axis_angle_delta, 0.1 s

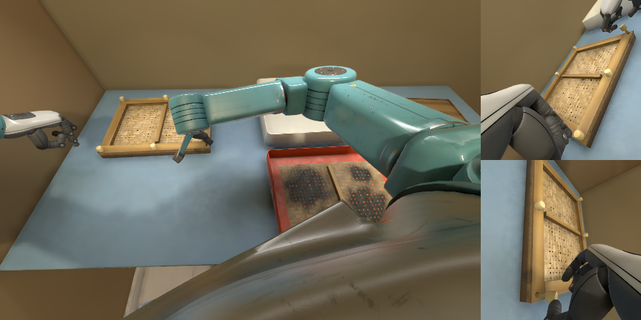R 520 -83 74, 6 -38 -92, 94 33 -8, 20, tips 16 22 107, 17 71 108, 6 43 74. L 620 255 117, 5 -7 -100, -64 76 -8, 0, tips 21 -44 80, 17 -46 124, 6 -44 75. Base. Head -26 57. Camera 137 -30 514, 49 -23 -84, -44 -90 0

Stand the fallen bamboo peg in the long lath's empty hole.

right position: 0.3 -0.5 -0.1; rotation: 0.80 0.46 -0.37 9.5; gripper: 2.1; thumb: 0.0 -0.1 0.0; index: -0.1 0.1 0.0; middle: 0.0 0.0 0.0
left position: 0.0 0.0 0.0; thumb: 0.0 0.0 0.0; index: -0.1 -0.1 0.1; middle: 0.0 0.0 0.0
base: 0.0 0.0 0.0
